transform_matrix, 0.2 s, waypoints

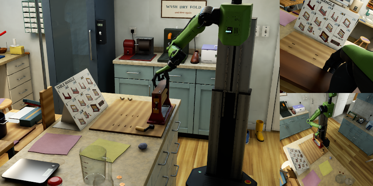R 321 -386 211, 20 3 -98, 12 -99 0, 51, tips 15 12 124, 23 77 125, 6 78 125, -10 43 56. Base. Camera 2238 272 889, -87 -36 -34, -38 92 -1
matrix: 0.973 0.117 0.200 0.321 0.114 -0.993 0.028 -0.386 0.201 -0.004 -0.979 0.211; gripper: 0.051; thumb: 0.015 0.012 0.124; index: 0.023 0.077 0.125; middle: 0.006 0.078 0.125; ring: -0.010 0.043 0.056
base: 0.000 0.000 0.000

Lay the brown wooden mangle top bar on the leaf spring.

matrix: 0.970 0.126 0.207 0.320 0.122 -0.992 0.033 -0.386 0.210 -0.007 -0.978 0.209; gripper: 0.036; thumb: 0.016 0.035 0.121; index: 0.023 0.067 0.124; middle: 0.006 0.067 0.122
